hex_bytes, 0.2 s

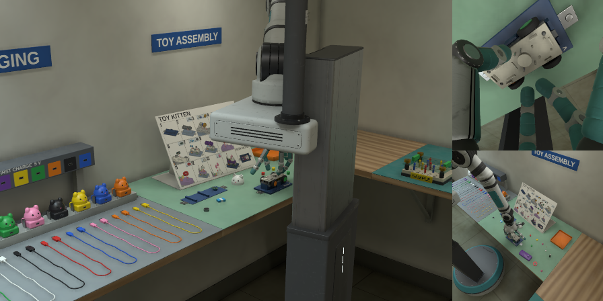R 197 733 2063, 0 100 0, 74 0 -67, 36, tips 0 -42 148, 110 -36 132, 11 14 147, -11 15 148, -107 -34 135. Base. Camera 811, 0 30 95, 100 0 0

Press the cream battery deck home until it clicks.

800800800800800800CD3800813808800800800800800800800800800800800800800800800
